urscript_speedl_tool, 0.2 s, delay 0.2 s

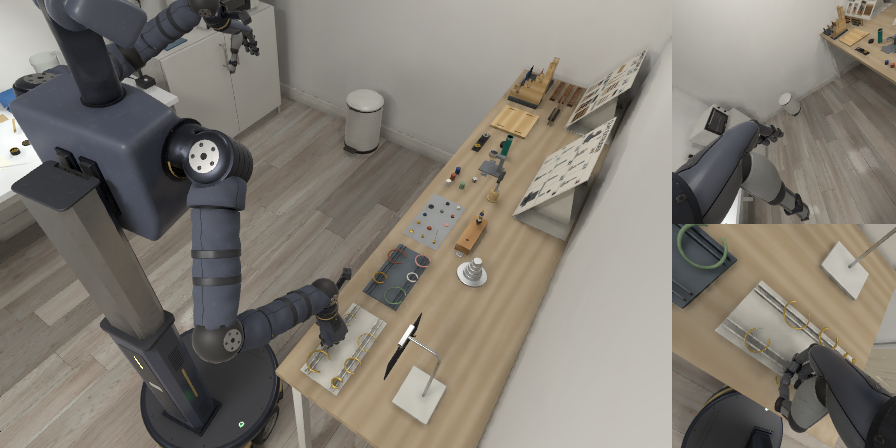R -5 1123 603, -42 86 29, 71 51 -49, 0, tips 18 40 106, 20 52 108, 6 44 67, -10 41 60, -21 40 54. L -248 623 1187, 0 100 0, -43 0 -90, 96, tips 15 12 123, 21 -106 124, 4 -106 125, -13 -107 122, -28 -104 102. Base. Camera 1945, 2 74 67, 100 -3 0

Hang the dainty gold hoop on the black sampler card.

speedl(in_tool([0.004, 0.013, -0.010, -0.04, 0.01, -0.01]), a=5) # right
rq_move(255) # right
set_thumb([0.000, 0.000, 0.000]) # right
set_index([0.000, 0.000, 0.000]) # right
set_middle([0.000, 0.000, 0.000]) # right
set_ring([0.000, 0.000, 0.000]) # right
set_little([0.000, 0.000, 0.000]) # right
speedl(in_tool([0.000, 0.000, 0.000, 0.00, 0.00, 0.00]), a=5) # left
rq_move(0) # left
set_thumb([0.000, 0.000, 0.000]) # left
set_index([0.000, 0.000, 0.000]) # left
set_middle([0.000, 0.000, 0.000]) # left
set_ring([0.000, 0.000, 0.000]) # left
set_little([0.000, 0.000, 0.000]) # left
set_base([0.000, 0.000, 0.00])
